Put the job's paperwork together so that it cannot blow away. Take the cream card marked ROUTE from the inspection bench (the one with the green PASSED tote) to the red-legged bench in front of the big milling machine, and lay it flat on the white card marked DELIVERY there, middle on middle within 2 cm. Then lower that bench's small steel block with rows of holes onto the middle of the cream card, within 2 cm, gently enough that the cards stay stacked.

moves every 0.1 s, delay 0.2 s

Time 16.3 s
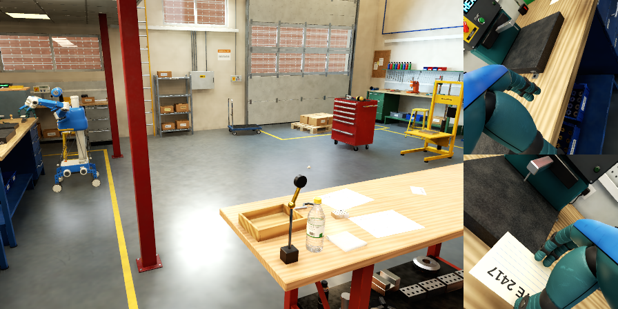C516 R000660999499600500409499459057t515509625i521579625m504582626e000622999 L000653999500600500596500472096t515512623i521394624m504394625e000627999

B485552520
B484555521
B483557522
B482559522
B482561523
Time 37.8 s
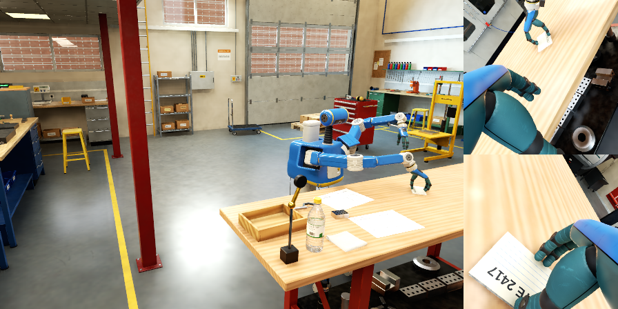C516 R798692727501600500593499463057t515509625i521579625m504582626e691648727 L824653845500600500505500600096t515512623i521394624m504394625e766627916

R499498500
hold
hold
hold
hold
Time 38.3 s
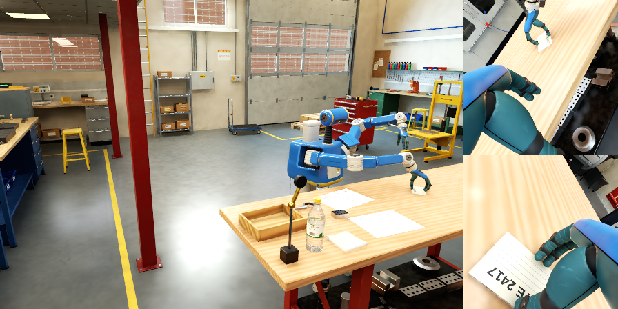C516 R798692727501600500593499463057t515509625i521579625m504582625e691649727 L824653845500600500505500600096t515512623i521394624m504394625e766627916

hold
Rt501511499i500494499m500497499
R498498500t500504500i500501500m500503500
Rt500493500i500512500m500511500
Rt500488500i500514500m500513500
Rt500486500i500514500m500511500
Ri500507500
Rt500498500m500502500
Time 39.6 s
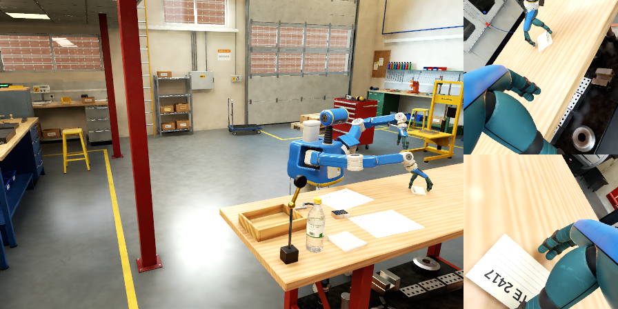C516 R798690727501600500593499464085t515497625i521597626m504597625e691648727 L824653845500600500505500600096t515512623i521394624m504394625e766627916

R476461489500504500500
R462468481500506500500
R451480476500508500500
R445491472500509500500
R444496471500510500500
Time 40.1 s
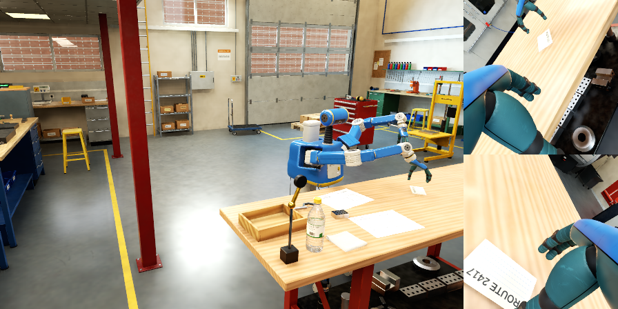C516 R790674723501600499591499459085t515497625i521597626m504597625e684639724 L825653846500600500505500600096t515512623i521394624m504394625e766627916

R445497471500510500500
R445497472500510500500
R445496472501509501500
R444496472501510501500
R445497472501510501500
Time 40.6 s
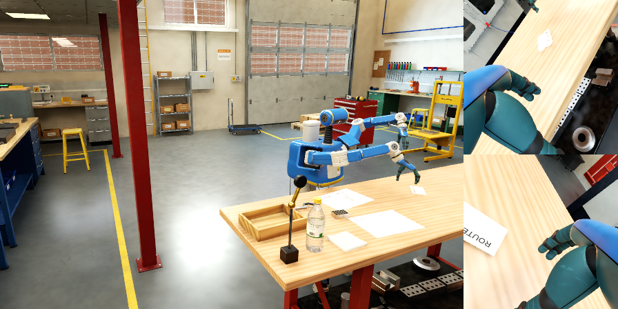C516 R762672707502600499583497444085t515497625i521597626m504597625e655637712 L824653845500600500505500600096t515512623i521394624m504394625e766627916

R445496472500510500500
R444496471500509500500
R444496471500509500500
R444497472500510501500
R445497472500510501500
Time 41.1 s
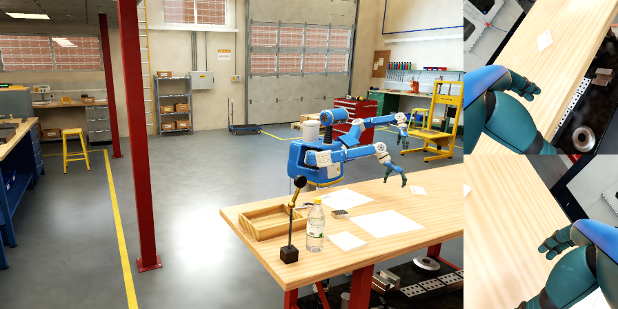C516 R735670693502600499573498431085t515497625i521597626m504597625e631637711 L824653845500600500505500600096t515512623i521394624m504394625e766627916

R444497472500510500500
R445496472500509500500
R445496472500509500500
R445496471500510500500
R445497471500510500500
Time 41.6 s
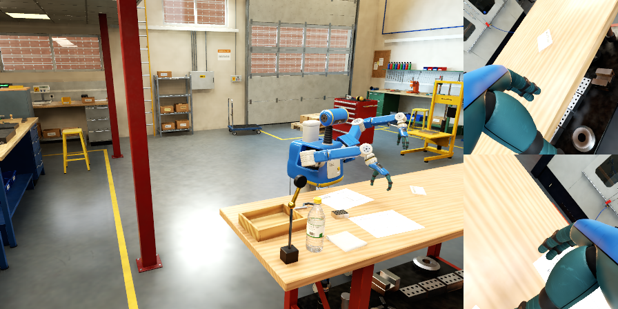C516 R711670680502600499562498421085t515497625i521597626m504597625e614637715 L824653845500600500505500600096t515512623i521394624m504394625e766627916

R445497472500510500500
R444497472500510501500
R445497472500509501500
R445496471500510500500
R445496472500510500500
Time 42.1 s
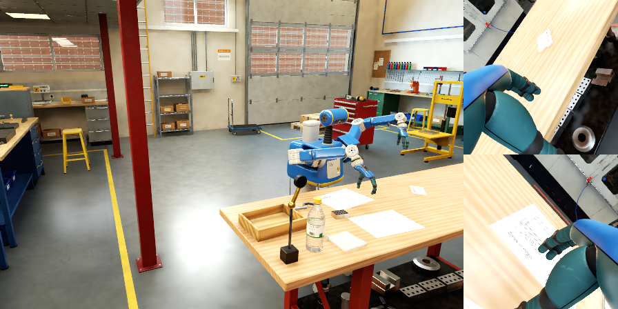C516 R685668666501600498548498412085t515497625i521597626m504597625e598637723 L824653845500600500505500600096t515512623i521394624m504394625e766627916

R446497473500510500500
R447498474500509500500
R452503476500508500500
R460510479500507500500
R470520485500505500500
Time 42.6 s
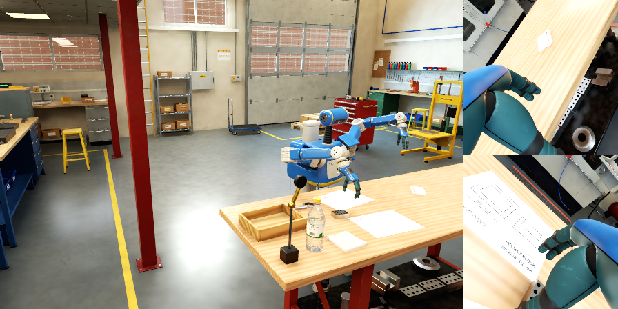C516 R656668651501600499532498405085t515497625i521597626m504597625e587637731 L824653845500600500505500600096t515512623i521394624m504394625e766627916

R481527491500503500500
R489528496499502501500
R496525499
R499518501
R500509501
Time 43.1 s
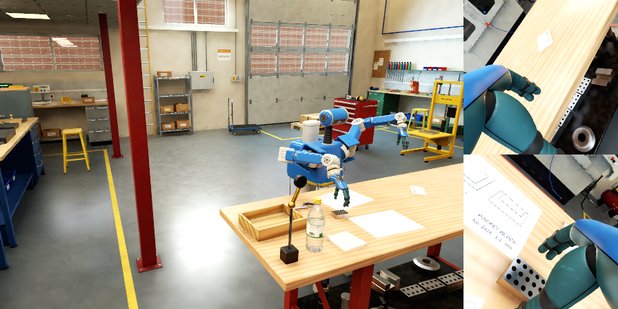C516 R645677645501600499526499403085t515497625i521597626m504597625e585638733 L824653845500600500505500600096t515512623i521394624m504394625e766627916

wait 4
R500499501
hold
R500499501
hold
hold
R497503490500499500500t500511500i500489500m500488500
R495508481501498500500e510501490
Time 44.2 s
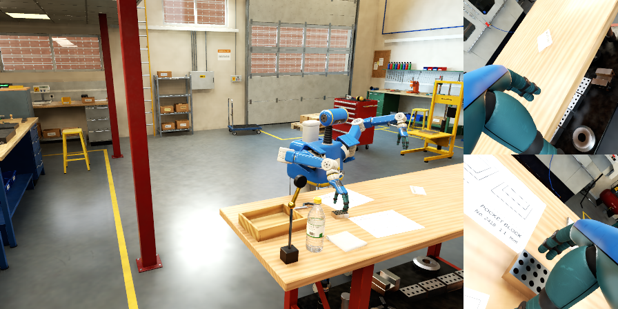C516 R645683645500600498525498403085t515497625i521597626m504597625e585638733 L824653845500600500505500600096t515512623i521394624m504394625e766627916

R496516483t500510500i500490500m500488500e508503491
R498518492500499499500t500509500i500489500m500488500
R499518500t500509500i500489500m500488500
R499511502t500509500i500489500m500488500
R499505502t500509500i500496500m500500499
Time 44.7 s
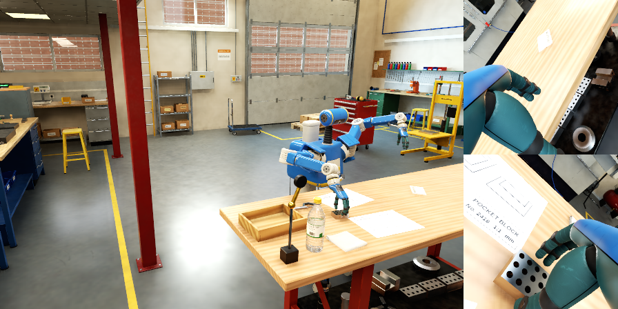C516 R644689639501600499527499404054t515511625i521580626m504579626e587640730 L824653845500600500505500600096t515512623i521394624m504394625e766627916

Rt500503499i500497499m500498499
Rt501513498i499490498m500494498
Rt502523495i499483496m500489497
Rt502526494i499481496m500489497
Rt502527493i500480495m501488497
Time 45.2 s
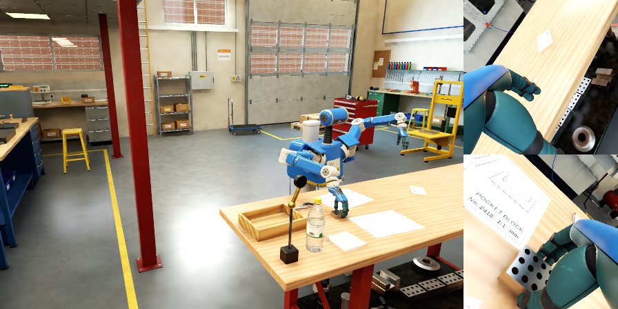C516 R644691639501600499527498404045t515516624i521576625m504576625e587640730 L824653845500600500505500600096t515512623i521394624m504394625e766627916

Rt502527494
R499496501
R500489501
R501479502
R502467502
R509459507499498500500
R521457514499496500500
R535466521500494500500
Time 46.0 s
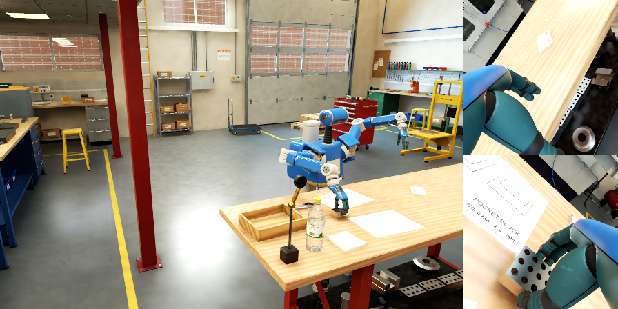C516 R645684640501600499527499404044t515515624i522574625m505575625e587639730 L824653845500600500505500600096t515512623i521394624m504394625e766627916

R545480527500493501500
R551491530500491501500
R553495531500491500500
R553495531500491499500
R554496532500491500500e519498487
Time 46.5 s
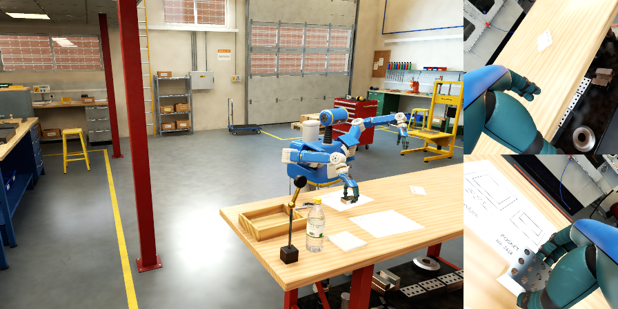C516 R664674650500600499538499408044t515515624i522574625m505575625e592638727 L824653845500600500505500600096t515512623i521394624m504394625e766627916

R553496532500491500500
R554496532500490500500
R553496531500491500500
R552497531500491500500
R552496532500491499500
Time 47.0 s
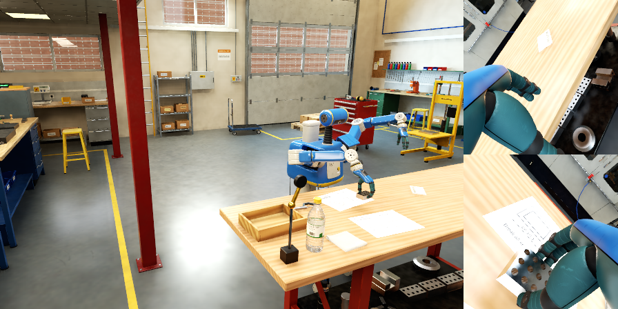C516 R687674664501600499551499414044t515515624i522574625m505575625e600638722 L824653845500600500505500600096t515512623i521394624m504394625e766627916

R553496532500490499500
R553496532500490499500
R553496531500491500500e540497488
R552496531500491500500t503528493i499482496
R552496531500491500500
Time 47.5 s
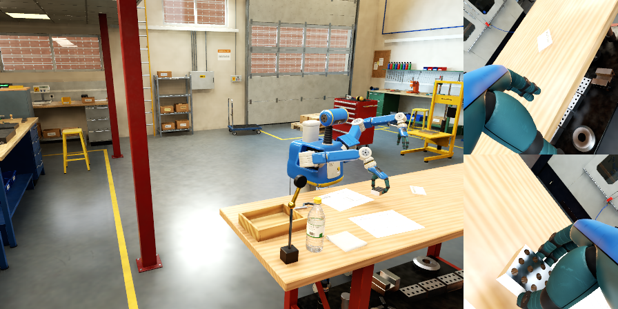C516 R716674680501600500565499424044t515515624i522574625m505575625e620639713 L824653845500600500505500600096t515512623i521394624m504394625e766627916

R552497531500491500500
R552497531499491499500
R552497531500491499500
R552496532500490499500
R552496531500491500500
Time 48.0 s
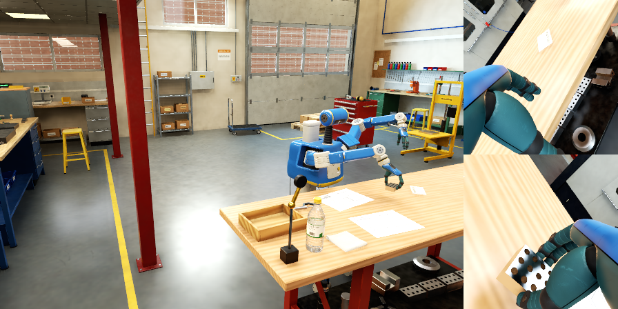C516 R740674693500600500575499433044t516515624i522575625m505574625e638638710 L824653845500600500505500600096t515512623i521394624m504394625e766627916

R551497531499491500500
R552496531499491499500
R552496531500491499500
R550496530500491499500
R549496530500491499500
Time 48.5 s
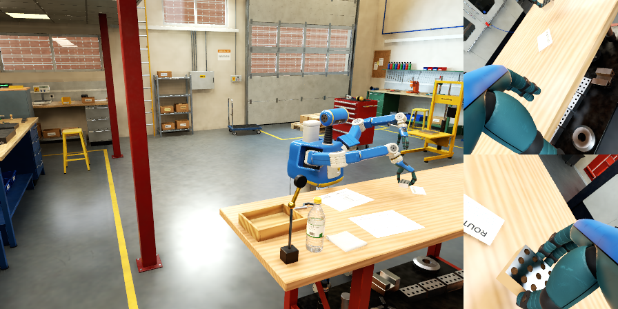C516 R766674709500600499584499446044t516515624i522575625m505574625e662639713 L825653845500600500505500600096t515512623i521394624m504394625e766627916

R546497527499491499500
R541500525500492499500
R534507521500494499500
R525515516500496499500
R515521510499497499500
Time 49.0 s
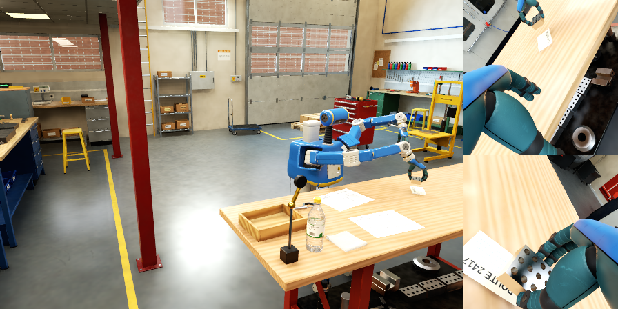C516 R790674722500600500591500459044t516516624i522575625m505574625e685640724 L825653845500600500505500600096t515512623i521394624m504394625e766627916

R506522505
R501519502
R498514501
R498509501
R498502501500500500500
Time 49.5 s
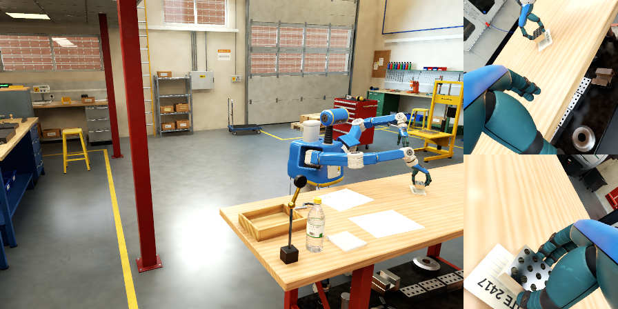C516 R798685727501600499593499463044t516516624i522575625m505574625e691645728 L825653845500600500505500600096t515512623i521394624m504394625e766627916

hold
hold
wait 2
R497496500
R496496500
hold
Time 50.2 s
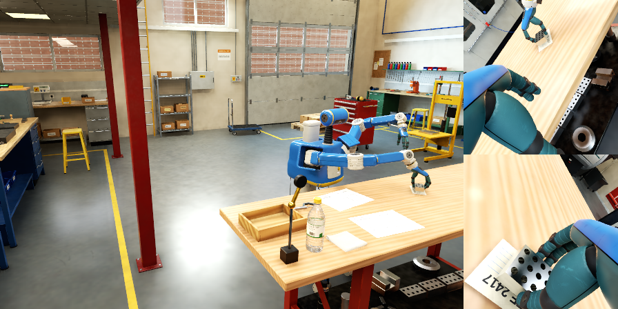C516 R798688727501600499593499463044t516516624i522575625m505574625e691647727 L824653845500600500505500600096t515512623i521394624m504394625e766627916

hold
Rt501528494
hold
hold
R498497501
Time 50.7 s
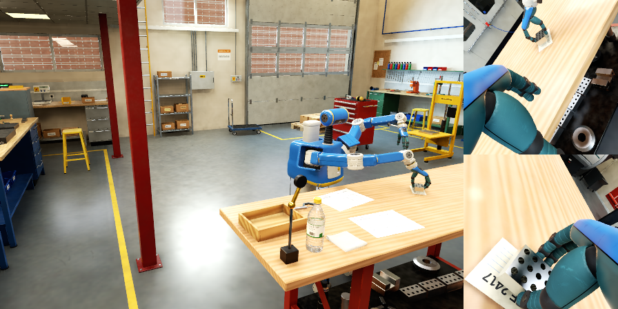C516 R798688727501600499593499463044t516515624i522574625m505574625e691646727 L824653845500600500505500600096t515512623i521394624m504394625e766627916

R498499502
R498500502
R497500502
R497500501
R498500501
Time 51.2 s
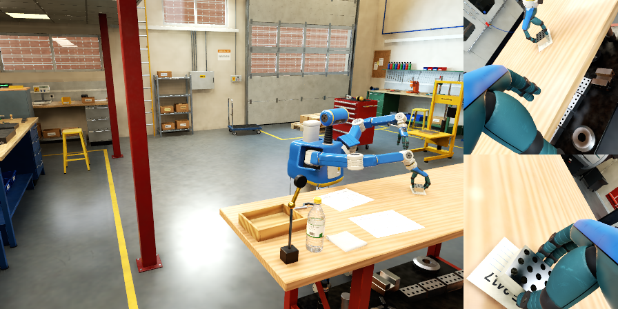C516 R798689727501600499593499463044t515515625i522574625m505574625e691647727 L825653845500600500505500600096t515512623i521394624m504394625e766627916

R498500500
R498501501
R498502500
R499497500
hold
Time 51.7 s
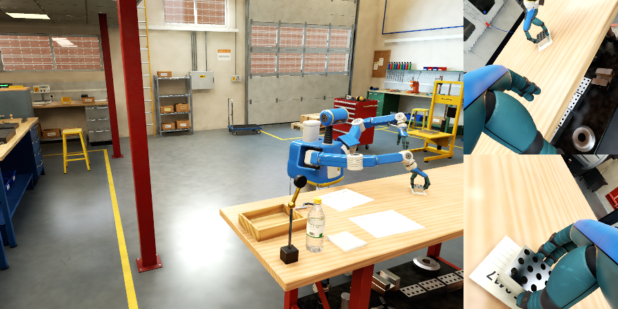C516 R798690727501600499593499463044t515515624i522574625m505574625e691647727 L824653846500600500505500600096t515512623i521394624m504394625e766627916

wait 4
R498499501t501522496i499487497m500492498
Rt500508499i500495499m500497499
Rt500499500i500501500m500501500
Rt500497500i500503500m500503500
Rt500495500i500505500m500505500
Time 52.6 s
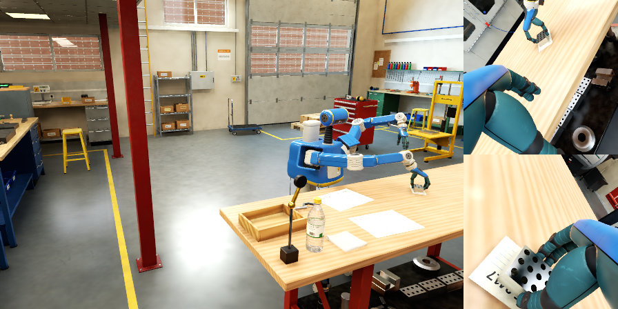C516 R798690727501600499593499463046t515514624i522575625m505575625e691647727 L824653845500600500505500600096t515512623i521394624m504394625e766627916

Rt500490500i500513500m500513500
Rt500493500i500510500m500510500
Rt500497500
R498497500
R498490500t500501500i499500500
R499481500
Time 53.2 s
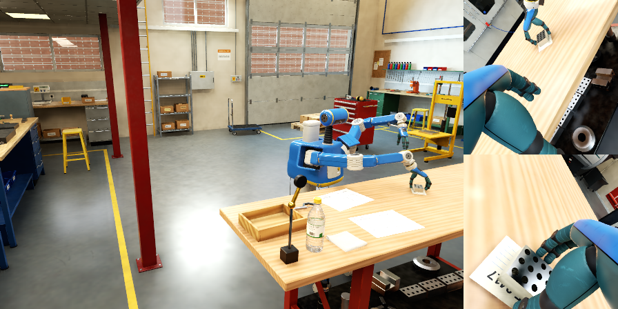C516 R798690728501600499593499463067t515505625i522587625m504587625e691647727 L824653845500600500505500600096t515512623i521394624m504394625e766627916

R499471500
R497464500
R489458499
R479455497
R464462494
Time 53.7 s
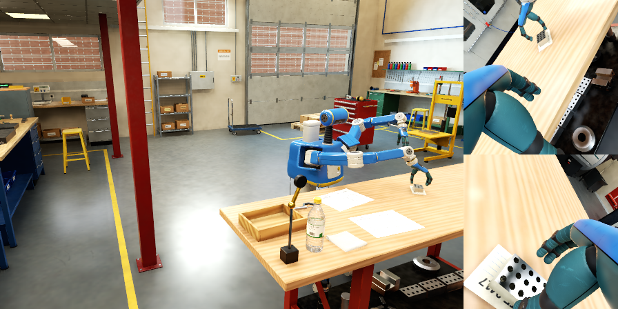C516 R797679727501600499593499463067t515506625i521587625m504587625e690641728 L824653846500600500505500600096t515512623i521394624m504394625e766627916

R453472492
R448481491501500501500
R450485492
R457487494
R462489495
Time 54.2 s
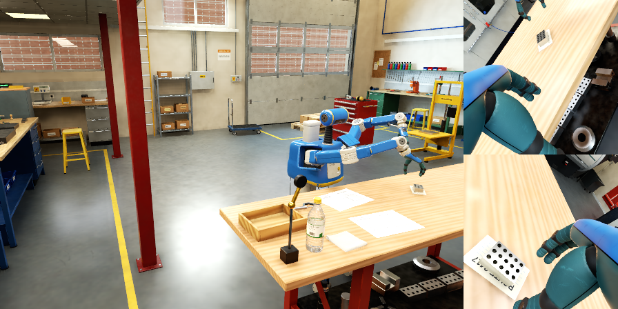C516 R781665724501600499593499463067t515506625i521587625m504588625e676635720 L824653846500600500505500600096t515512623i521394624m504394625e766627916

R467490496
R472491496
R482494497
hold
hold
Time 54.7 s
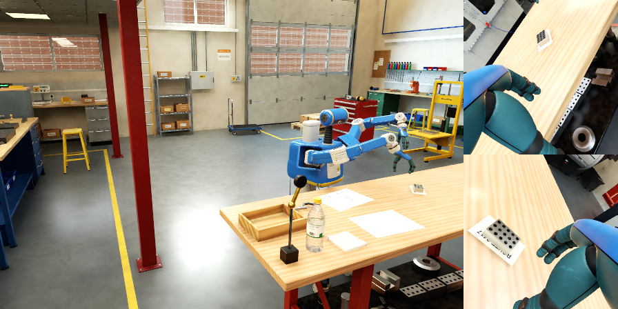C516 R763660722501600500593499463067t515506625i521587625m504588625e661633715 L824653846500600500505500600096t515512623i521394624m504394625e766627916

hold
hold
hold
hold
R498499500
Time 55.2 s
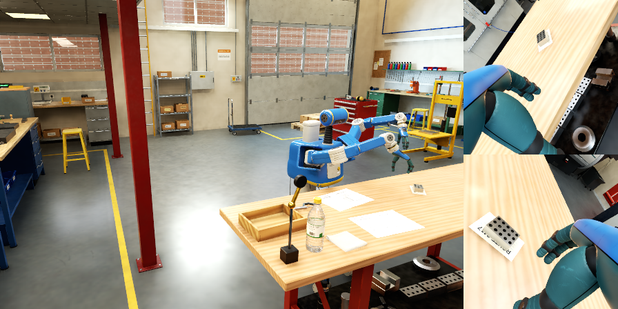C516 R762660721500600500593500463067t515506625i521587625m504588625e659633714 L824653846500600500505500600096t515512623i521394624m504394625e766627916

hold
hold
R499499500
hold
hold
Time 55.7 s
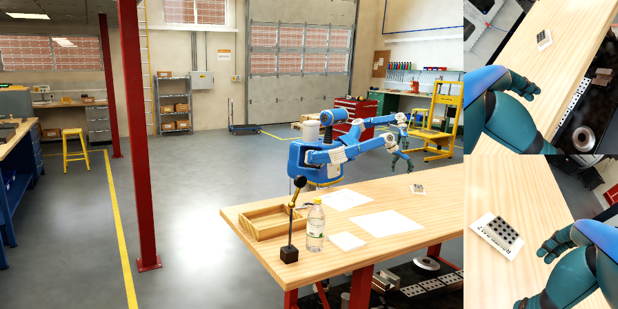C516 R762660721500600500593500463067t515506625i521587625m505588625e659633714 L824653845500600500505500600096t515512623i521394624m504394625e766627916

hold
hold
hold
hold
hold
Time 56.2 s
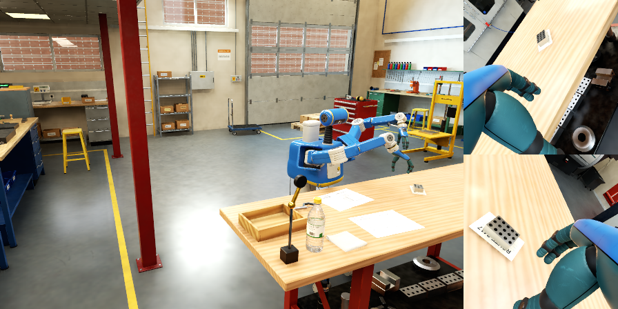C516 R762660721500600500593500463067t515506625i521587625m505588625e659633714 L824653845500600500505500600096t515512623i521394624m504394625e766627916

done
